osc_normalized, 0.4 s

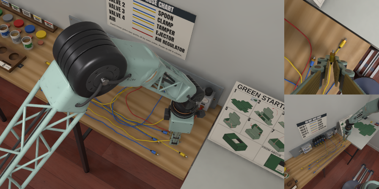R 659 -410 927, -1 0 -100, -95 -32 1, 11. Base. Camera 33 -484 2098, 54 20 -82, 42 -91 5

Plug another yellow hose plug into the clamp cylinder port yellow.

[0.372, 0.127, 0.125, 0.000, 0.005, 0.627, 1.00, 0.000, 0.000, 0.000]
